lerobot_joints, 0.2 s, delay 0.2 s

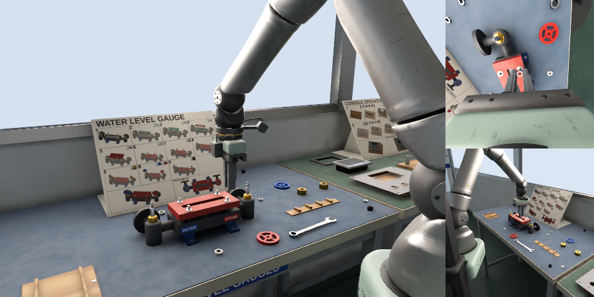R joints 32 25 -11 110 6 46 -72, 399 -307 975, -1 0 -100, -45 89 0, 12. Torso joints 545. Camera 321 472 1262, 12 -96 -24, -99 -12 0
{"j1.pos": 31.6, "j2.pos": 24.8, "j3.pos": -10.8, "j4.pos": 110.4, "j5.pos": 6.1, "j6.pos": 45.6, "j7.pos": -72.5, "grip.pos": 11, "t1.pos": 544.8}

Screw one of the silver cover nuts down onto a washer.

{"j1.pos": 31.8, "j2.pos": 25.8, "j3.pos": -9.9, "j4.pos": 110.3, "j5.pos": 6.4, "j6.pos": 44.4, "j7.pos": -74.1, "grip.pos": 0, "t1.pos": 544.8}
